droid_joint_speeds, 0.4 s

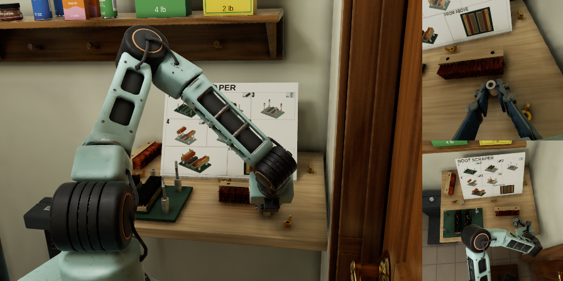R joints -29 55 -63 129 -65 -77 -134, 542 -46 849, 62 36 -70, 50 -87 -1, 19. Torso joints 293. Base. Camera -380 -496 1414, 78 52 -35, 54 -84 -5

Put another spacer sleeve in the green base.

[-0.05, -0.12, -0.11, -0.01, -0.16, 0.01, 0.07, 0.94, 0.001, 0.000, 0.000, 0.000]
